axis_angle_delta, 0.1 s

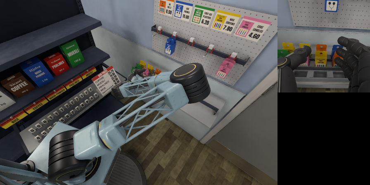R 728 -79 167, 91 -38 -14, -38 -92 0, 63, tips 0 -44 176, 30 42 178, 0 42 178, -30 42 178. Base. Camera 43 -285 835, 57 24 -78, 35 -94 -4

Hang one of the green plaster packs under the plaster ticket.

position: 1.1 5.5 -2.6; gripper: 6.4; thumb: 0.0 -0.1 0.0; index: 0.0 0.0 0.0; middle: 0.0 0.0 0.0; ring: 0.0 0.0 0.0
base: 0.0 0.0 0.0
